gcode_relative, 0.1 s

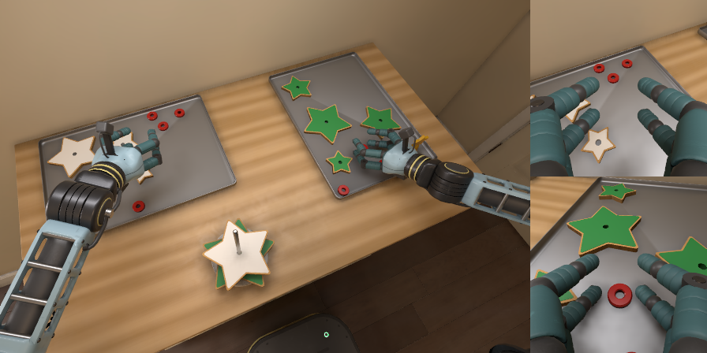R 559 -287 34, 87 24 -44, 27 -96 0, 36, tips 19 -26 131, 19 26 131, -19 26 131, -19 -26 131. L 686 231 133, 78 -37 -50, -42 -91 0, 36, tips 19 26 131, 19 -26 131, -19 -28 132, -19 29 131. Base. Camera 270 129 668, 41 -19 -89, -37 -93 4

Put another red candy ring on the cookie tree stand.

T1 G91 G1 X0.0 Y0.0 Z0.0 A0.0 B0.0 C0.0 S35.5
T2 G91 G1 X0.0 Y0.0 Z0.0 A0.0 B0.0 C0.0 S35.6
